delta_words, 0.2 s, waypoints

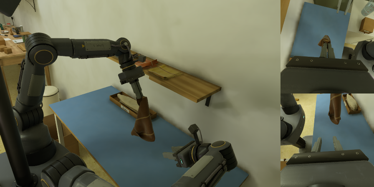R 148 567 584, -54 57 62, 75 0 66, 38. L 22 443 794, 41 85 -34, -65 1 -76, 3. Base. Camera 784, 3 48 88, 100 -6 0

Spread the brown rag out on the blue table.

R right 0 L left 14 up 31 away 7 cw 4 tipleft 1 close 3 B500500500
